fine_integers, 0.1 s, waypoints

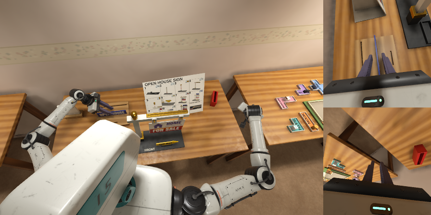R 588 -639 157, 45 -36 -81, 62 78 0, 21. L 532 267 78, 12 -49 -86, -97 -26 1, 35. Base. Camera 67 -122 1008, 50 4 -87, 11 -99 2
58828,-63852,15670,8334,24037,-2699,2143,53190,26732,7790,21883,-16759,5830,3518,0,0,0

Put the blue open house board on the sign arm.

58771,-63773,15692,8271,24032,-2727,2143,53204,26756,5054,21914,-16867,5792,3518,32,-3,6
